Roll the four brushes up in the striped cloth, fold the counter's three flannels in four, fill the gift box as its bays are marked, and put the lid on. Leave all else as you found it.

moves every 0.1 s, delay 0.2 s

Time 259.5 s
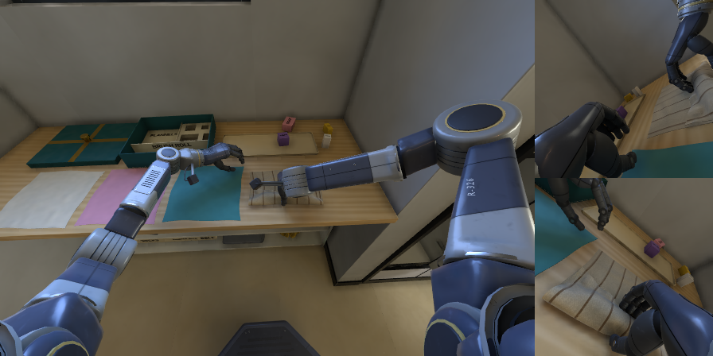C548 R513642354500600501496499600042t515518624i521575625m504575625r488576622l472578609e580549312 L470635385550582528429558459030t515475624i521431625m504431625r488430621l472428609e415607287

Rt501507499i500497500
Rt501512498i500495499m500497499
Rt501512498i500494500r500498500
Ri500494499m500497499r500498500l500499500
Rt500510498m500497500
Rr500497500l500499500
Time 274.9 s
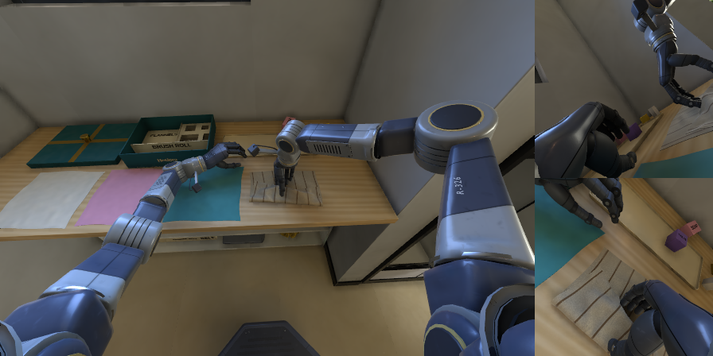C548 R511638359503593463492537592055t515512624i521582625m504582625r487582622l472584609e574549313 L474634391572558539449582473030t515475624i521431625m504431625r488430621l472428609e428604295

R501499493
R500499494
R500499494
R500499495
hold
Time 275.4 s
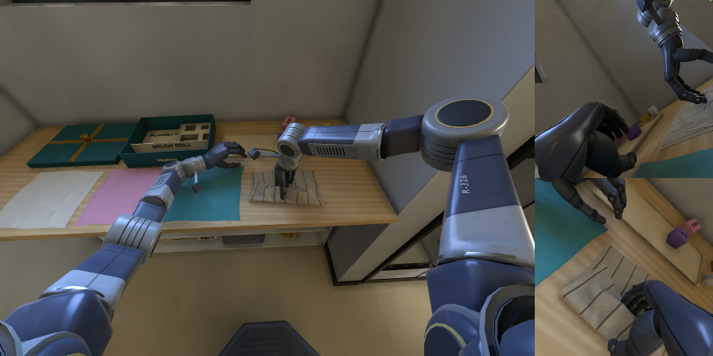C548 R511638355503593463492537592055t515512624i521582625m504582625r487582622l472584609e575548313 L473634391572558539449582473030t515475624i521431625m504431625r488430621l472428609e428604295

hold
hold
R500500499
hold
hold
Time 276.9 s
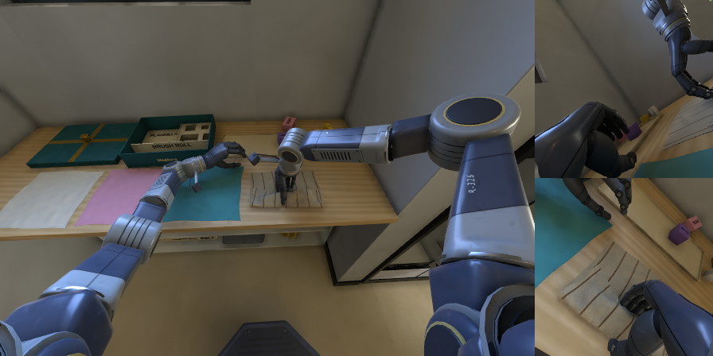C548 R512638350503593463492537592055t515512624i521582625m504582625r487582622l472584609e577547312 L473634391572558539449582473030t515475624i521431625m504431625r488430621l472428609e428604295

R500499495
R500500496e496497501
R500500497e496497501
Re498501501
hold
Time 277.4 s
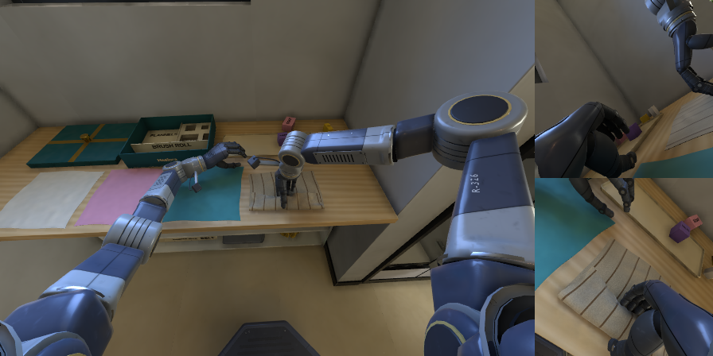C548 R512638348503593463492537592055t515512624i521582625m504582625r487582622l472584609e577545312 L473635391572558539449582473030t515475624i521431625m504431625r488430621l472428609e428604295

hold
hold
hold
R501499497
R501499496
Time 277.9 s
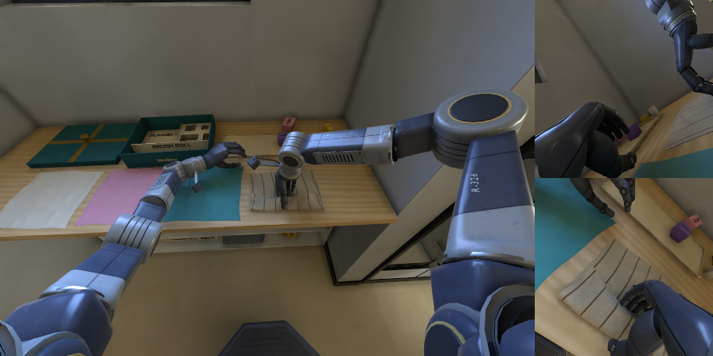C548 R512638347503593463492537592055t515512624i521582625m504582625r487582622l472584609e577546312 L473634391572558539449582473030t515475624i521431625m504431625r488430621l472428609e428604295

R500499494
R500500493
R501500494
R501500496
hold
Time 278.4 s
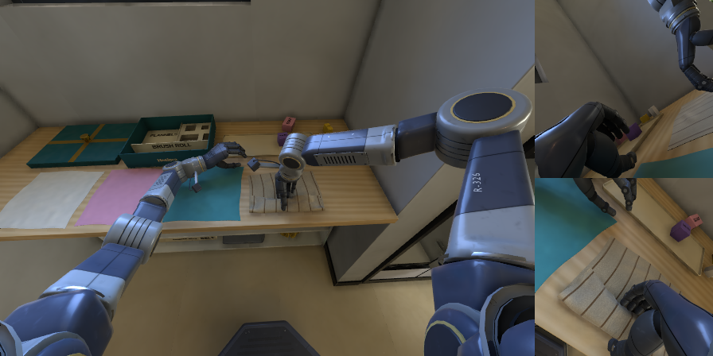C548 R512638345503593463492537592055t515512624i521582625m504582625r487582622l472584609e578545311 L473634391572558539449582473030t515475624i521431625m504431625r488430621l472428609e428604295

hold
R500498500t500501500i500499500m501499500 L500498497499498502500t500501500i500499500m500499500r500499500l500499500
R500496502502500500500i500499500m501500500r500498500l500497500 L501495495497496504500t500502500i500498500m500498500r500498500l500498500
R500493504503500500500t500506500i500498500m500498500r500494500l500494500 L503493492496493506500
R500492505503500500500t500503500i500497500m500497500r500497500l500498500 L504492490495492507500t500503500i500497500m500497500r500497500l500497500e481517475
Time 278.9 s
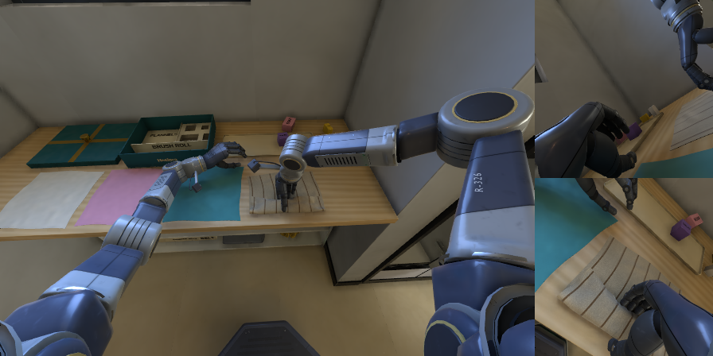C548 R512638345503593463492537593054t515512624i521582625m504581625r487582622l472584609e578544311 L473634391570560540448580470030t515476624i521430625m504431625r487430621l472428609e425608291

R501491507504500500500t500505500m500498500r500495500l500496500 L505491489494491508500r500498500e480511478
R501491508504500500500t500501500i500497500m500497500r501500500l500499500 L505491490494490508500t500503500i500497500m500497500r500497500l500497500e482506482
R503493508504499500500t500504500m500499500l500499500 L506491490494489508500
R505494508504499500500t500499500i500499500r500501500l500501500 L508492489493489509500t500502500m500498500r500498500
R507494509504499500500t500499500m500499500 L508494490493489508500
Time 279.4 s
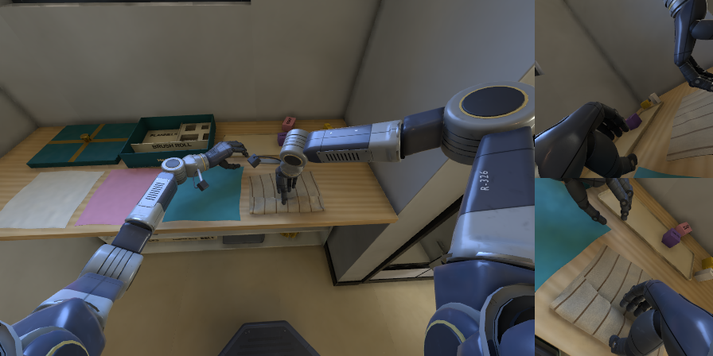C548 R512634349503595469492531595046t515517624i521578626m504578625r488577622l472579609e579542310 L475631387553573543444568453038t515479624i521426625m504427625r487426621l472424609e415614279

R509495509504498500500 L507496492492489506500t500502500i500499500l500499500
R512496510505498501500 L507497492491489504500e487484506
R514497510505498501500 L507497492491488504500m500499500r500499500e497492506
R516498510504498501500 L507498493491488505500e505499506
R516499510504498501500 L507499493491488505500i500499500l501499500e511502508
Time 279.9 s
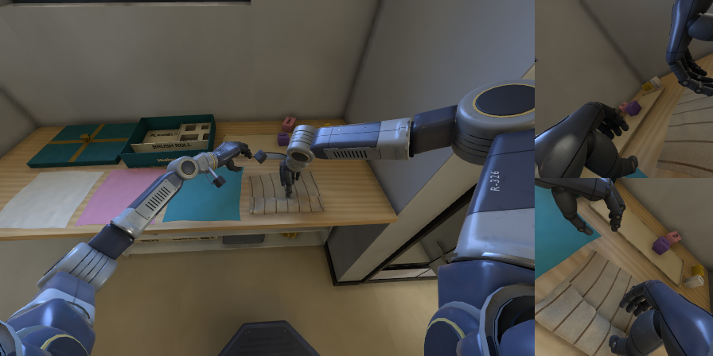C548 R517631356503597478488523597046t515516624i521577626m504577625r487577622l472579609e583541308 L478629382534585540449552432041t515482624i521425625m504425625r487425621l472423609e406607279

R516499511505498500500 L507499493491487505500e513502509
R515499511505498500500 L507499494491488505500t500501500m500499500r500499500l500499500
R516499510504498501500e508499495 L507500494491488505500
R515499510504498501500e508500495 L506501494491488505500i500499500l500499500
R515499510505498500500 L506501494491488505500
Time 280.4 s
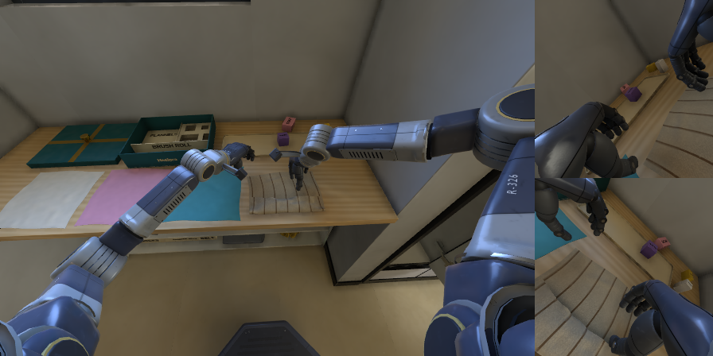C548 R526631363503599486484514598046t515516624i521577626m504577625r487577622l472579609e589541305 L481629379517594530462534414043t514482624i521424625m504424626r487423621l472422609e413608284

R514501510505498501500 L506501494491488505500
R515503512505497501500 L507503492491488504500
R516505513505498501500 L508506491490489503500
R515507512505498501500 L508509491491490502500
R512508511504498501500 L506509492492491502500
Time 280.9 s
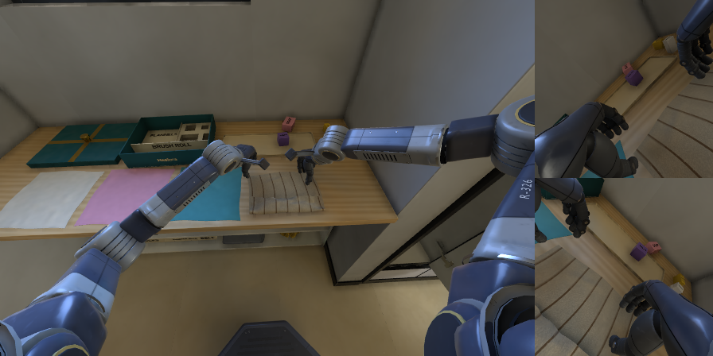C548 R534632370501600495479505598046t515516624i521577626m504577625r487577622l472579609e594544302 L485631375504599515482516403044t514482624i522423625m504423626r487423621l473421609e421605292

R509506509504499501500e501506501 L504508494493493501500
R506505506503499500500e500504501 L503506496495495501500
R503502503 L500503497497497501500
R501500500501500500500
hold
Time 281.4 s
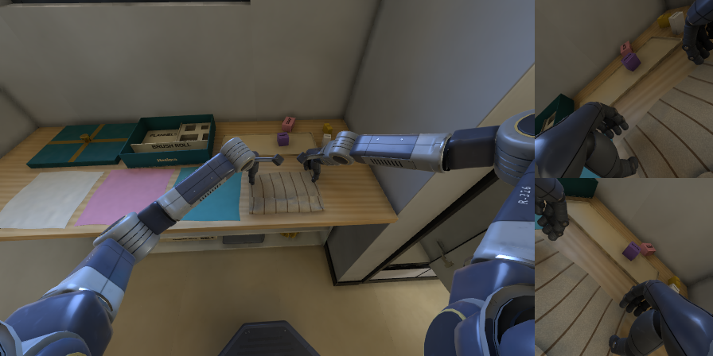C548 R539636375500600501477499597046t515516624i521577626m504577625r487577622l472579609e596546302 L487635371500600503495503400044t514483624i522423625m504423626r487423621l473421609e426604295

hold
R499502499 L500502499
R499505500 L500505499
R499508500 L500509499
R499509500 L499510499
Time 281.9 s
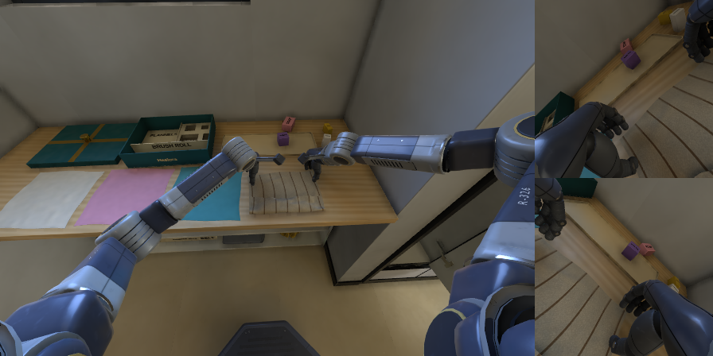C548 R540636376500600502477498597046t515516624i521577626m504577625r487577622l472579609e596548302 L487636371500600502496502400044t514483624i522423625m504423626r487423621l473421609e426604295

R499508500 L500508499
R499505500 L500506499
R499502499
hold
L499499499
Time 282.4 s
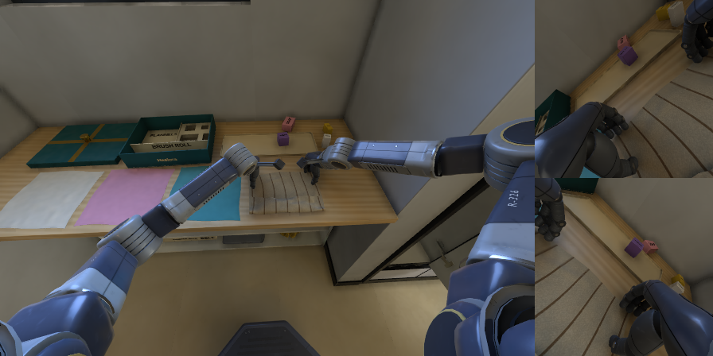C548 R540641376500600502477498597046t515516624i521577626m504577625r487577622l472579609e596551303 L487641371500600502496502400044t514483624i522423625m504423626r487423621l473421609e427606293

hold
L499500499
R500500499 L499501499
R500501499 L499501499
R499501499 L500501499
R499501499 L500501499
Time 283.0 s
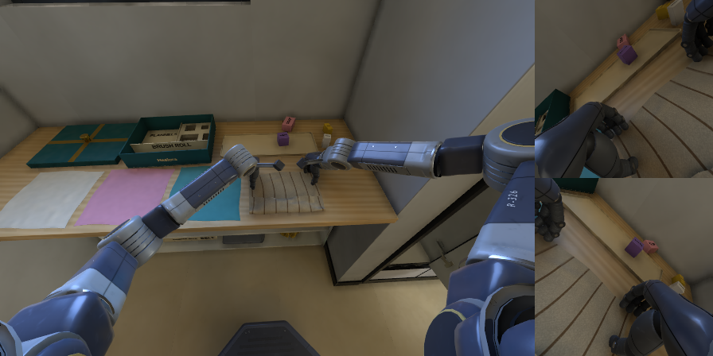C548 R540641376500600502477498597046t515516624i521577626m504577625r487577622l472579609e596551303 L487641371500600502496502400044t514483624i522423625m504423626r487423621l473421609e427606293

L500501499t501501500
R500501499 L499502499
hold
R499501499
L500502499
R500502499t500503500i500497500m500498500r500498500l500498500 Lr500503500l500503500
R500502498t501507500i500496500r500494500l500494500 L500502498t501495500i499503500m500502500r500506500l500506500
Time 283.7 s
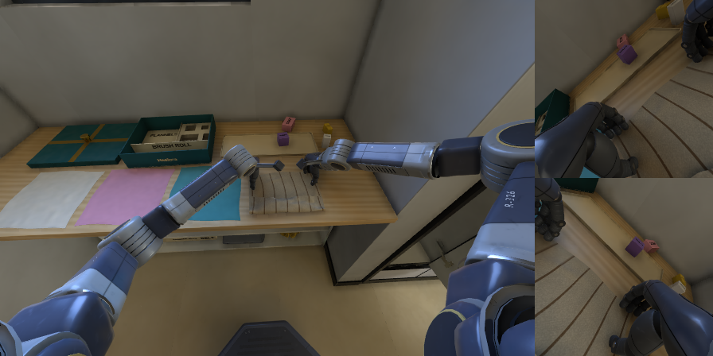C548 R539642377500600502477498597046t515516624i521577626m504577625r487577622l472579609e596552303 L487642372500600502496502400044t515483624i522423625m504424625r487423621l473421609e427606294

R500502497t501515498i500492499m500496499 L500502497t501488498i499506499m500504499
R501502497t502524495i499488498m500493499r500495500l500495500 L500502496t502479495i499511498m500506498
R501501497t503527493i499486497m500491498r500496500l500496500 L499502496t503473493i500514497m500508498r500503500l500503500
R500501496i500489497m500492498r500495500l500495500 L499502497t502479494i500512498m500508499r500503500l500504500
R501501496t501508498i500493499m500494499r500493500l500494500 L499502496i500509498m500507499r500505500l500505500
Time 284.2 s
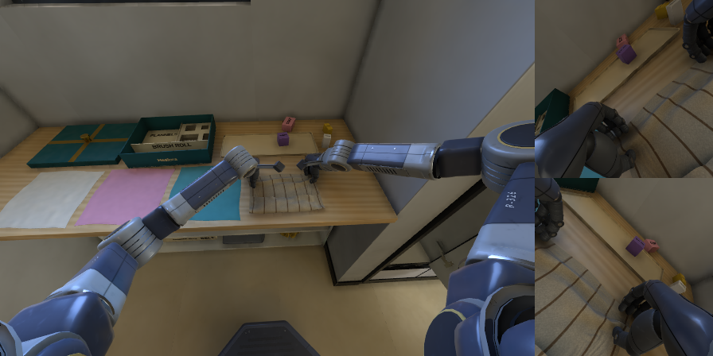C548 R540642376500600502477498597014t516538620i520565624m504569624r487571622l472572609e596552303 L487642370500600502496502400017t516464620i521433624m504430624r487429621l473427609e427607293

R501500496t499498501m500496500r500493500l500493500 L499501495t500496500i500506499m500505500r500506500l500506500
R500500496t499495503i500499501m500498501 L499501496t499501502i500503500m500504501r500506500l500506500
R500501497m500498501r500496500l500496500 L499502496t499502502r500505500l500505500
R500502497t499498501i500499500m500498500r500497500l501497500 L499502496i500503500m500502500r500504500l500504500
R501502496t500501500m500497500r500497500l501497500 L499502496t500501501m500502500r500504500l500503500
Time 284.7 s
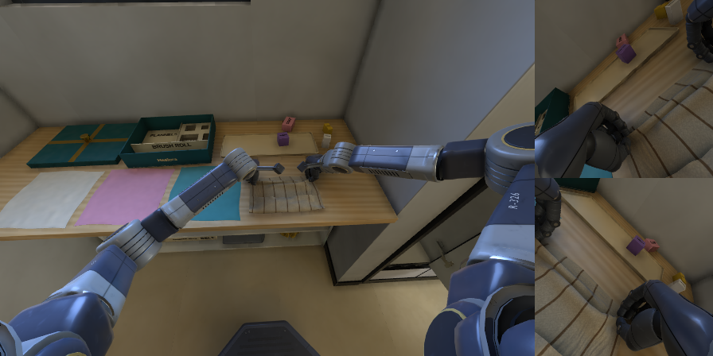C548 R540642374500600502477498597004t516542620i521559623m504563624r487562622l472564609e597552302 L487642369500600502496502400000t517455619i521441623m504438623r487437621l472436609e426608292

R501503496t500503499i500498500m500497500 L499503496t500499500i500503500m500502500l500503500
R501502496t501509497i500495499m500496500 L499503496t500496499i500505499m500503500r500502500
R501502496t501511496i500494499m500496500r500499500l500499500 L499503496t501492498i499506499m500503500r500502500
R501503496t501513494i500492497m500495499r500498500l500498500 L499503496t501488495i499509497m500504499l500501500
R501503496t502513495i499491497m500496499r500497500 L499503496t502487494i499510497m500504499r500502500l500502500
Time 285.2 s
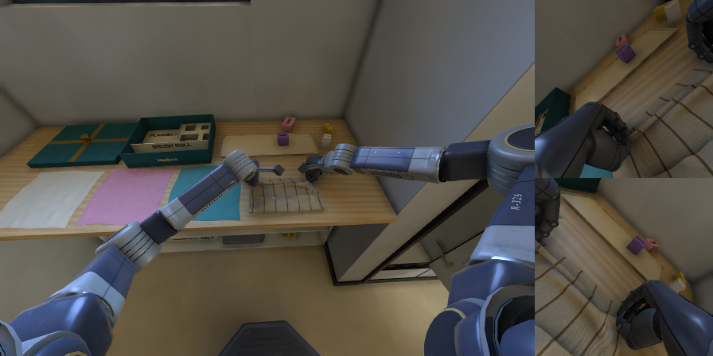C548 R540642373500600502477498597000t516544620i521557623m504559623r487559622l473561609e598552302 L487642368500600503496503400000t516455620i521442623m504441623r487441621l472440609e426608291

R501503496t502512495i499489497m500496499l500497500 L499504496t502487494i500512496m500504499r500502500l500503500
R501503495r500498500 L499504496t502487494r500502500
R502503495t502511495i499488496m500495499r500498500l500497500 L499504495t502487494m501503499r500502500
R502503496t502513494i499488495r500497500 L499503495499500500500t502486494i499513496r500502500l500502500
R501503497i499487495m500495498l500498500 Lm500503500
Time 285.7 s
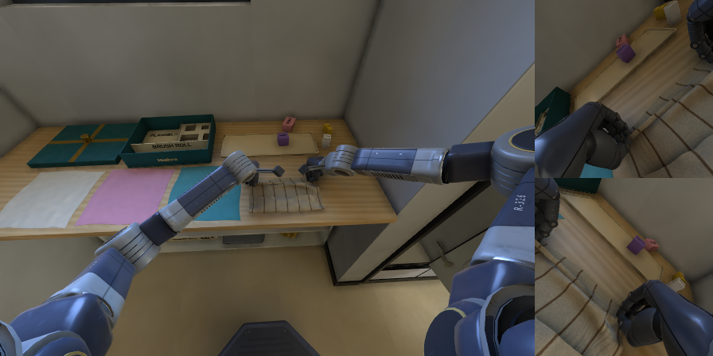C548 R540642372500600503477497597000t515548619i521557624m504556624r487556622l473558609e599552301 L487642367500600503496503400000t516453620i522441624m504445623r487444622l472443609e426609291

Rm500495498 Lm500504499
Rm500495498r500499500l500499500 Lt501485493i498515495m500505499r500501500l501501500
Rt503514493l500499500 Lr500502500l501501500
Ri500487495m500494498r500499500 Lm500505498l500502500
Rl500499500 Lt502484492i498516494r500502500
Lt502483492
Rt503515493r500499500l500499500
R501502498i499487495 Lm501505498
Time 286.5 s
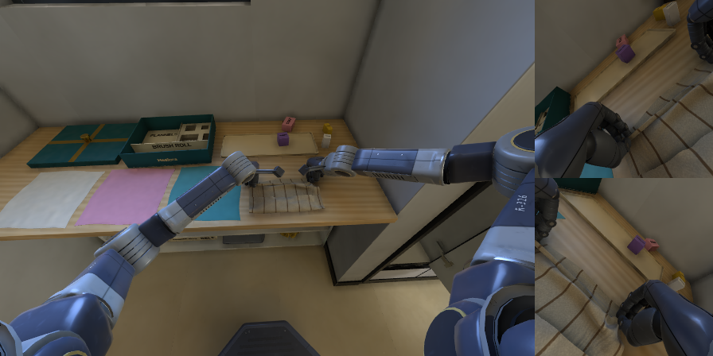C548 R540642372500600502477498597000t515548620i521555624m503555624r487552622l473554609e599552301 L487642366500600503496503400000t516453621i521442625m504446624r487448622l472446609e425609291

R501500498 L499502498500500500500
R501498498501501500500 L499499498501500500500
R500495498503501500500t503516493l500499500 L499496497502499500500
R500492496504501501500t503516492m501494497 L499492496503499500500l500501500
R500490494504501501500i500486494r500499500 L499490495504500500500
R500489493504500501500t503516492 L499490494505500500500r500501500
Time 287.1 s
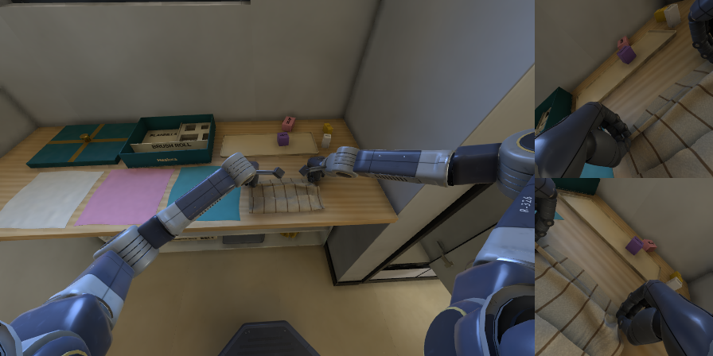C548 R541640370499600506478494597000t515548621i520556625m503555625r487551622l472553609e602552298 L487640365500600506496506400000t516453621i521442625m504446624r487448622l472446610e424610289

R500490492505501501500 L499491493505500500500
R500491491506501501500i498486495e510505491 L499492492506500500500
R500493491506501501500m501493497 L499493492506500500500
R500494492505501501500 L499494493505500500500
R499495494503500501500t503516492i499486494r500499500l500499500 L500496494503500500500
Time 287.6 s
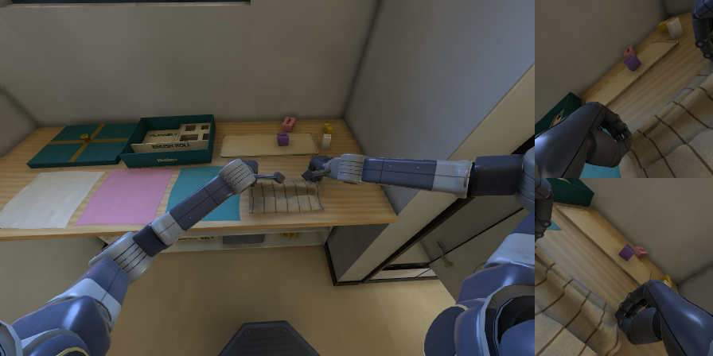C548 R541636367497599516480484597000t515549621i521555625m504555624r487550622l472553609e607555293 L487636362500599516496516401000t516453621i521442625m504446624r487449622l472447609e422612285

R500495496503500500500 L500496496502500500500
Rm500493497 L499498498
R499499498t503517492
hold
hold
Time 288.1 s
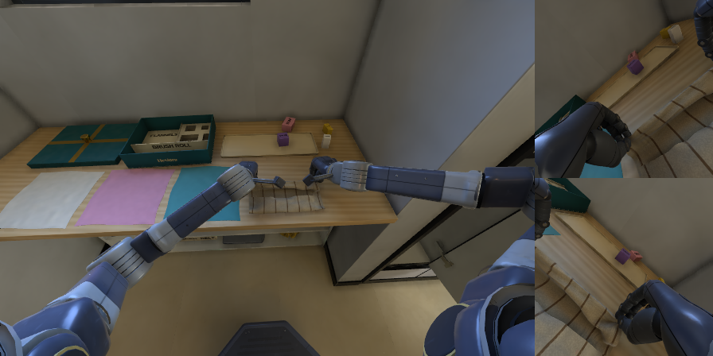C548 R541634366496598520480480596000t515549621i521554625m504554625r487550622l472552609e610558291 L487635361500598519496519402000t516453621i521442625m504446624r487449622l472447609e422613284

Ri498485494m501492497l500499500
L500500499501500500500
Rr500499500 L500499498
R500499496501500500500 L499498496502500499500
R500498492503501501500t504516492 L499498494503500499500
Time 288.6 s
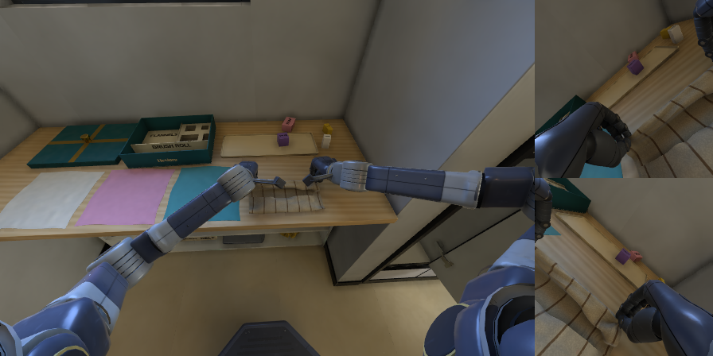C548 R541634366496598520480480596000t514550620i520555626m504554625r487549622l472551609e610558291 L487635361500598520496520402000t516453621i521442625m504446624r487449622l472447609e422614284

R500496489504501501500i500483493 L499497492504500500500
R500495487505501501500 L499495490506500500500
R500495485506501501500i499484493e509514488 L499496488507500500500e494507489
R499495484507501501500m501492496l500499500e509516486 L499496486507501499500
R500496483507501501500r500499500e508520484 L499497486507500499500
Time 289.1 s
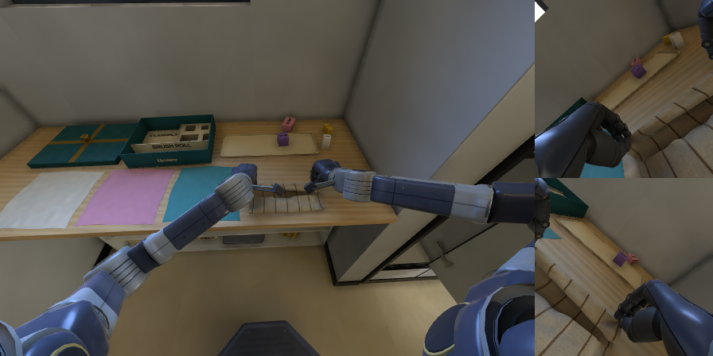C548 R541632360495596528482472594000t515551620i523553625m504553625r487549622l472551609e614564285 L487633357501596529496529404000t516453621i521442625m504446624r487449622l472447609e420617279

R500498483507501501500e508523482 L499498486507500500500
R500500482507501501500e506521483 L499499486507500500500i499517494
R499501482506501501500 L500500486506500500500
R499501483505501501500 L500501487505500500500
R500503483505500501500 L499502487505500499500t502482491m500506497
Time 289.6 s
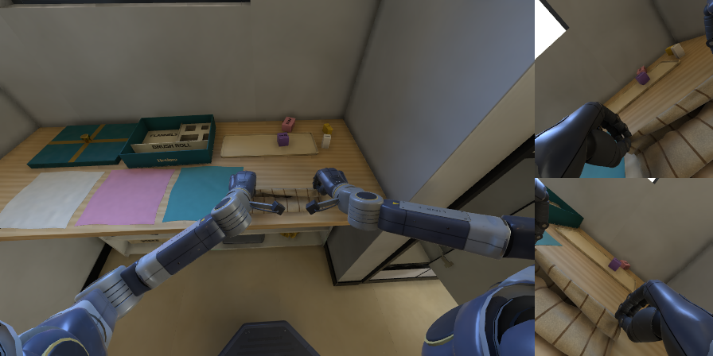C548 R541631352494591540485459590000t515551620i522554626m504553626r487548622l472550609e618575275 L487632350502591542496542409000t516454621i521442626m504446624r487449622l472447609e418622270

R500504483505500501500 L499503487505500499500
R500503483505501501500 L500503486505500500500
R500503485504501500500 L499503487505500500500i499517493
R499503487504500500500e501511487 L499503489504500500500l501501500
R499503489503500501500e500508489 L500502491503500500500
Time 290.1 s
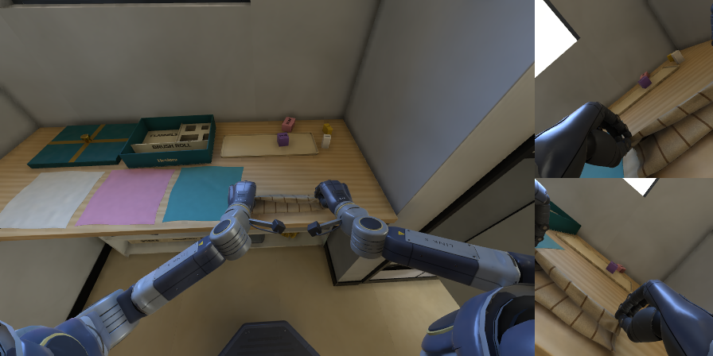C548 R542632343493587549487451586000t515551620i522554626m504554626r487548622l472550609e620586264 L487633344502586550496550414000t516454621i521442626m504447624r487449622l472447609e418627259

R500502492502500501500 L500501494502500500500
L500500496
R499500498
L499500499
hold
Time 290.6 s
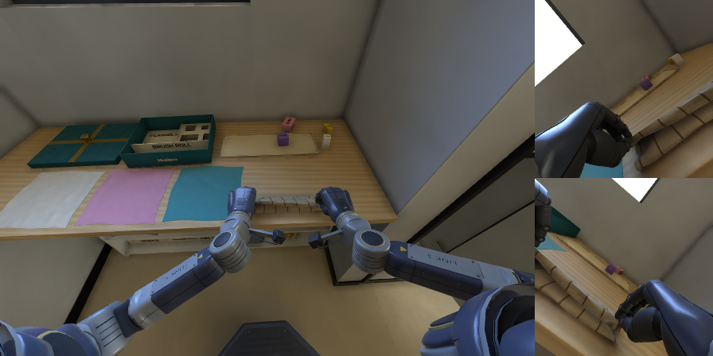C548 R542633340492585552487447584000t515551620i522554626m504553626r487548622l472550609e620588260 L487634341502585553496553415000t516454621i521442626m504447624r487449622l473448609e418628256

hold
R500499497501500500500 L499500497501500500500
R500500495 L499501496
R499501493502500500500 L499502494502500499500
R499502491 L499502493
R500503490502501500500 L499502492502500500500
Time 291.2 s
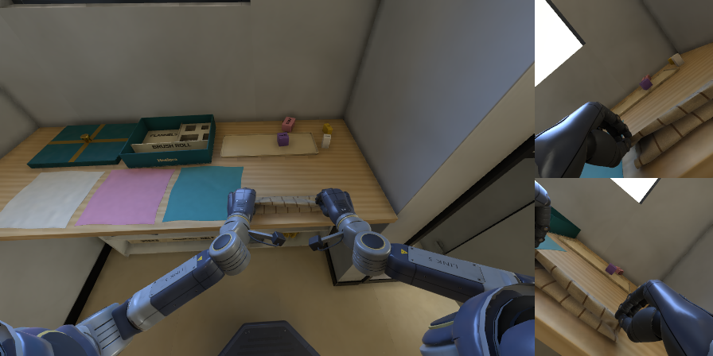C548 R542633339492584553487446583000t515551620i522554626m504553626r487548622l472550609e620589258 L487634340503584554497555416000t516454621i521442626m504447624r487449622l473448609e417628254

R500504490502501500500 L499503492
R500505491502500500500 L499505492502500500500
R500506492502500500500 L499506492502500500500
R500506493502500500500 L499506493502500500500
R500506494502500500500 L499505494
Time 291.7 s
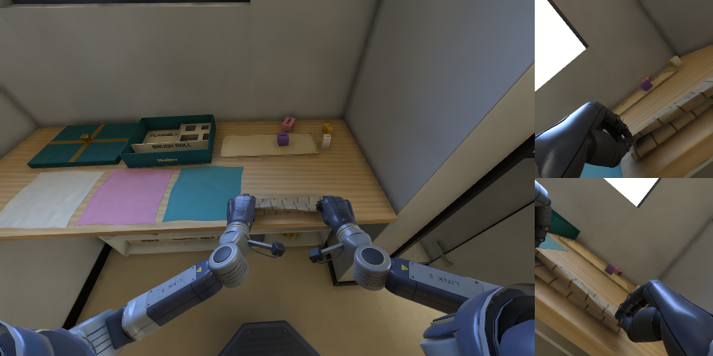C548 R542636334492582557488443581000t515551620i522554626m504553626r487548622l472550609e620593252 L487637336503582557496557418000t516454621i521442626m504447624r487449622l473448609e414627252

R500505495 L499504495501500500500
R499503496501500500500 L499503496
hold
R500500499
hold
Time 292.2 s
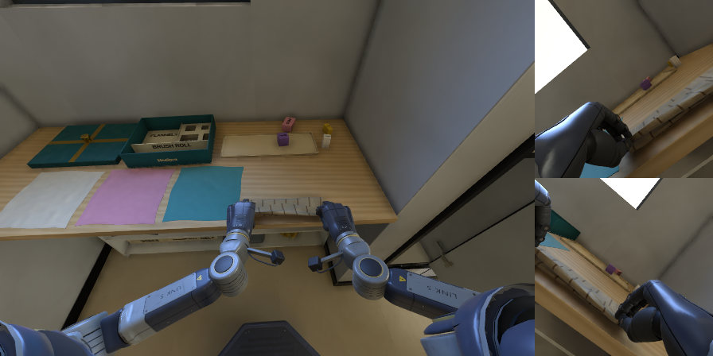C548 R542638332492581558488441580000t515551620i522554626m504553626r487548622l472550609e619595249 L487639334503581559496559419000t516454621i521442626m504447624r487449622l473448609e412626251

hold
hold
R500499498499500500500t503507496i498491496m500497497r500505500l499504500 L500499498t501490496i499511496m501501499r500497500l499496500
Rt501490502i499502499m500505499r500513501l499510501 L500499498499500500500t500506501i500501499m500494501r500490500l499490500
R499499499499499500500t501479504i500509500m500511500r500516500l500518501 Lt499517503i500493499m500489501l500487500
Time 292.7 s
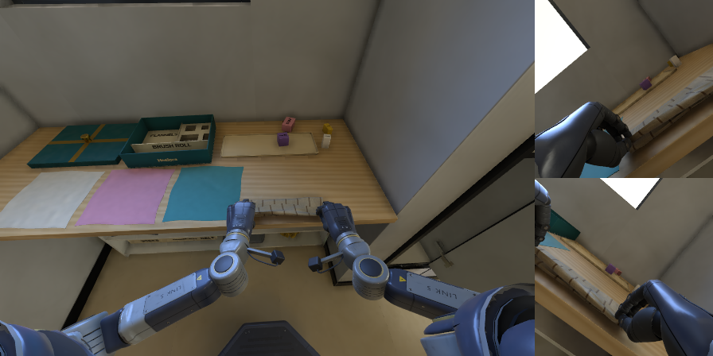C548 R542638332492581558488442580000t515551620i522554626m504554626r487548622l472550609e619595249 L487639334503581559496559419000t516454621i521442626m504447624r487449622l473448609e412626251

R499499499499499500500t501477504i500510500m500509500l501513500 L500499498499500500500t499519503i500492499m500488501r500488500l500491500
R500498498498500500500t501484503m500508501r500507500 L500499498t499515502i500492500l501493500
Rl501503499 L500499499499500500500t500506501m500497501l500496500
Rr500502500 L500499499t500501500m500500501
L500499498499500500500m500501500
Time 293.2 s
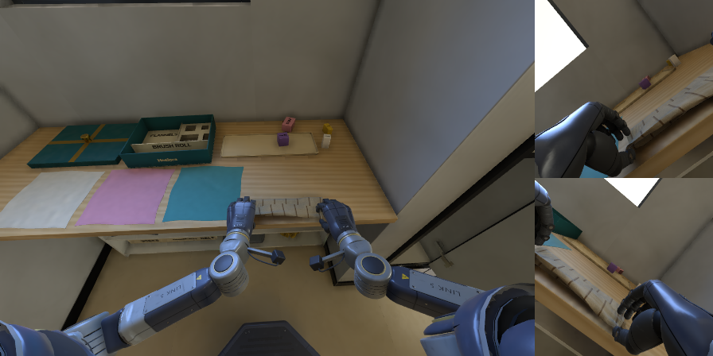C548 R542638332491583556488444582021t515529624i521565625m504565625r487565622l472567610e620593250 L487638334503582557496557418023t515472624i521434625m504434625r487435621l473434609e413627251

hold
hold
hold
R500499496498500499500 L499499497498500500500
R500499494496500499500 L499499494496500500500
R499498492494500499500 L499499491495499500500
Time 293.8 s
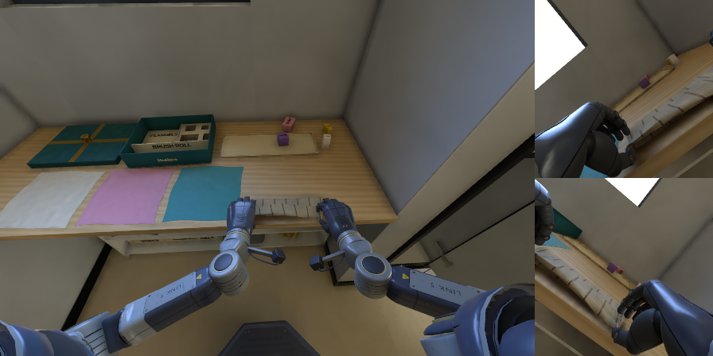C548 R542638332492583555488444582022t515528624i521565625m504566626r487566622l473568609e620592250 L487638333503583556496556417022t515472624i521434625m504435625r487434621l472432610e413627251

R499498490493500499500 L499499489493500500500
R500498488492500499500 L498498488491500501500
R500497488491500499500e505482513 L498497487490500501500
R500494490491500498500e505480516 L499494489491500500500
R500491492491500498500 L498491492492500500500
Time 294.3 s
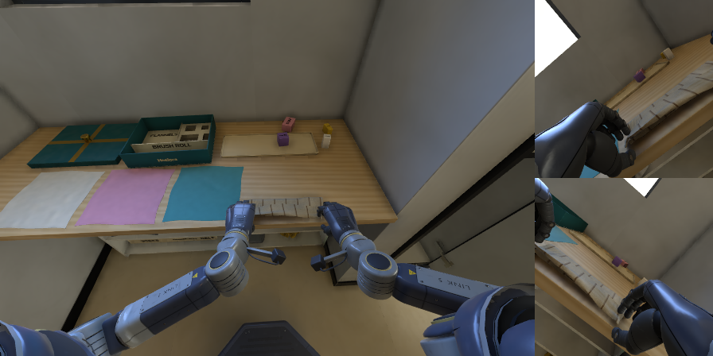C548 R542638326493590544487456589022t515528624i521565625m504566626r487566622l473568609e622586254 L486638328502590544497544410022t515472624i521434625m504435625r487434621l472432610e416628250

R500489495493500499500 L498488494493500501500
R499487497494500499500 L498486496494500501500
R500486499495500499500 L498486497495500500500
R500487499496500500500 L498488497496500500500e513504505
R499490498497500500500 L498491498497500500500e509502506
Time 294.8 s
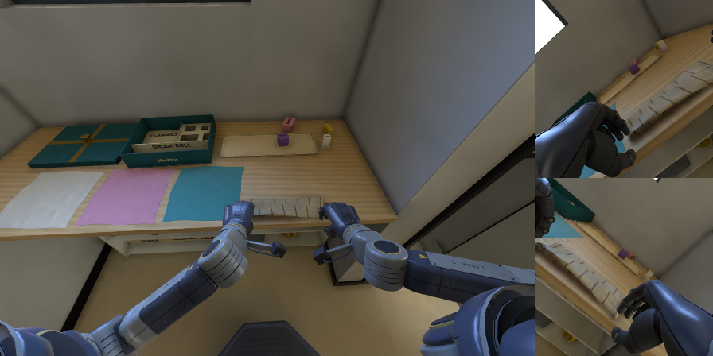C548 R543633323496595530486469594022t515528624i521565625m504566626r487566622l473568609e623576262 L486633324501595531496531405022t515472624i521434625m504435625r487434621l472432610e424632251

R499493498498500499500 L499494498498500500500
R499496499 L499496499
R499498500499500500500 L499498499
hold
R500500499
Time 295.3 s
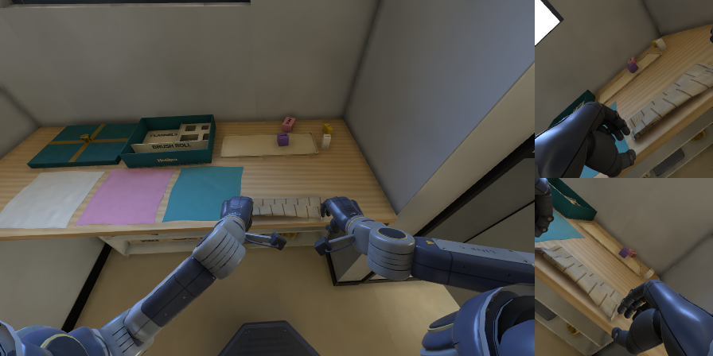C548 R543629323496596526486474595022t515528624i521565625m504566626r487566622l473568609e624572264 L485629323501596526496526404022t515472624i521434625m504435625r487434621l472432610e427632253

Ri500501500
Rt514506500i501513501m500505501r500501500
Rt538523492i502536498m499528505r499512502l498504500
Rt549542477i504561485m499561496r497542500l495515499
Rt537555462i505562473m500572482r496559490l490536491
